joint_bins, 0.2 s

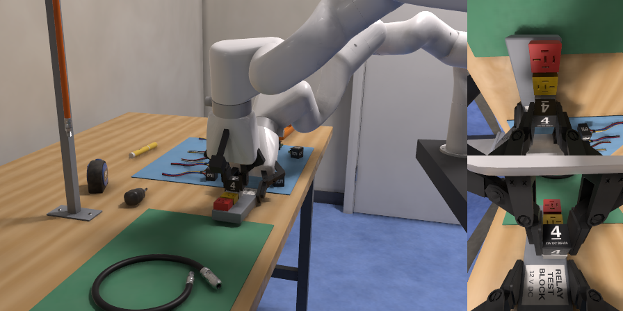R joints 33 64 6 62 67 32 -100, 658 197 23, 14 78 -62, 99 -17 0, 60. L joints 1 37 5 88 12 55 78, 676 237 69, -1 -22 -98, 98 -17 3, 27. Camera 538 1186 415, 14 -94 -30, -99 -15 0

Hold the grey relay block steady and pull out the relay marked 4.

128 127 128 129 128 128 127 142 126 134 129 116 130 141 129 0
